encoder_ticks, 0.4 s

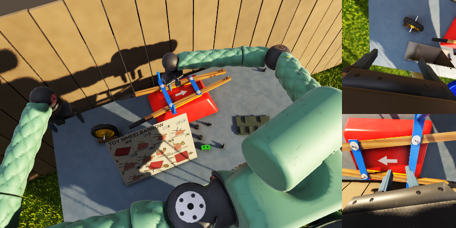R joints 71 20 -85 91 -108 89 55, 777 66 205, 1 0 -100, -26 96 0, 35. L joints 87 85 -84 111 90 -92 26, 628 601 404, 0 0 -100, 0 -100 0, 110. Torso joints 792. Base. Camera -5 283 1303, 49 -11 -87, -35 -93 -8
2859,2280,1086,3088,815,3058,2673,35,3034,3019,1087,3313,3074,1002,2341,110,792,0,0,2048

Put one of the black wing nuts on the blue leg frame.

2849,2393,1054,3284,810,3053,2544,35,3033,3019,1086,3310,3073,1004,2339,110,793,0,0,2048
